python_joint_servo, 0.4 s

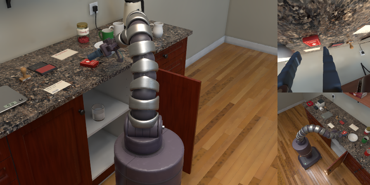R joints 56 13 -6 21 -101 -20 73, 660 -311 985, 79 28 -54, -29 95 7, 92. Torso joints 70. Camera -588 795 1741, 54 -67 -52, -78 -63 0
arm.servo_j([0.970, 0.224, -0.108, 0.366, -1.757, -0.353, 1.271])
arm.gripper.move(0.092)
torso.move(0.070)

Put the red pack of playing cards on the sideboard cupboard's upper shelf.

arm.servo_j([0.898, 0.260, -0.108, 0.352, -1.690, -0.317, 1.245])
